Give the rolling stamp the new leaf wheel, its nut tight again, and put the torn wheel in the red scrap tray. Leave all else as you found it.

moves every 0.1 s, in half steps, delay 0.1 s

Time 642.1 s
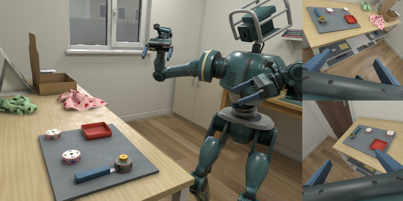C518 R507535518480554418403503525110e519569603 L585559458419555520515486598110e674587431

hold
R500494500 L500494500
R500480500e500480500 L500480500e498480499
R500464500e500464500 L500464500e500464500
R500454500e500456500 L500456500e500456500
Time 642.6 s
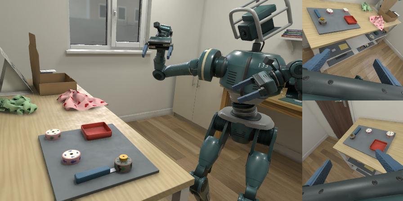C518 R507531518481554418403503525110e518567603 L585555458419555520515486598110e674585430

R500454500e498454499 L500456500e499456498
R500460500e500460500 L500460500e500460500
R500474500e504474501 L500472500e505470504
hold
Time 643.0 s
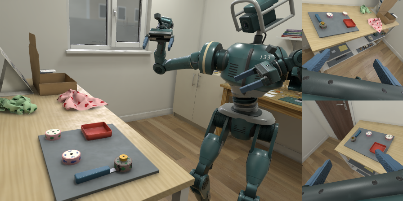C518 R507522518480554418403503525110e518556603 L585546458419555520515486598110e674574430

hold
hold
hold
hold
B501499500
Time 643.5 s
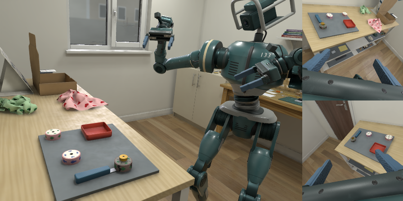C518 R507522518480554418403503525110e519556603 L585546458419555520515486598110e674574430

B507496498
B516489495
B525482492
B534476489
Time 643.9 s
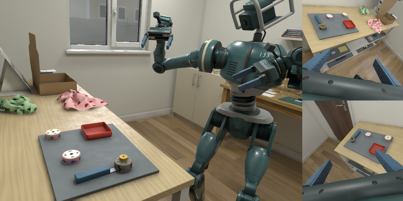C518 R502521517479553418403502526110e512556602 L579545456419554521516486598110e666574427

B541472487
B545468486
B548466485
B549466484
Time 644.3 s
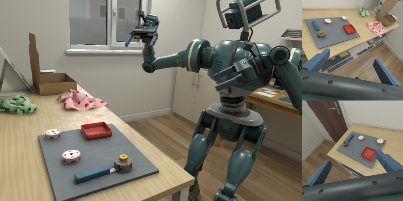C518 R480522515476554419405503530110e493556599 L555546451420555524520486597110e638574418

B548467484
B544469486
B539472488
B532477489
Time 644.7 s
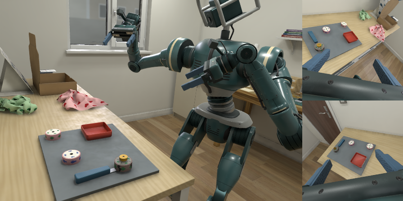C518 R458522513473554420406503534110e477556597 L530546446421555528524486596110e616574411

B524484492
B514490495
hold
hold
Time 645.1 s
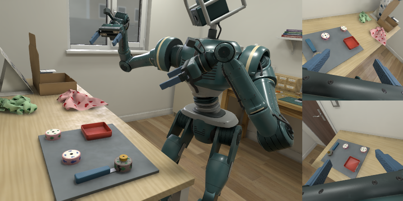C518 R444522513471554421407503536110e466556597 L514546444422555530526486595110e600574407

hold
hold
hold
hold
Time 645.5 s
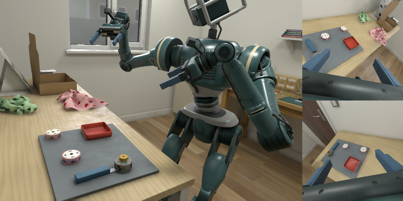C518 R444522513471554421407503536110e466556597 L515546444422555530526486595110e600574407

hold
E503502
E522513
E551531
E581548
